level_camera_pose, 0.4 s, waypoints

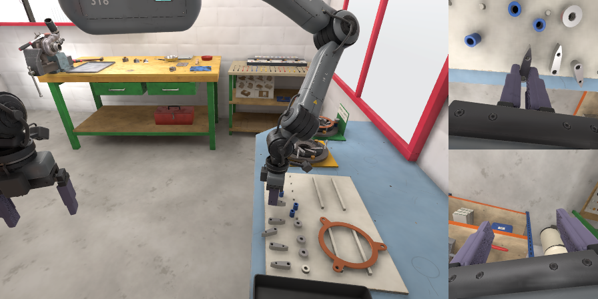R -362 354 352, 0 100 0, 95 0 30, 94. L 153 552 598, 0 100 0, -23 0 -97, 13. Base. Camera 613, -1 52 86, 100 1 0
R409588338500600500595500530094 L538638400500600500477500403013 B500500500

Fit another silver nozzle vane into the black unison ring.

R410588338 L550627415500600500445500416000
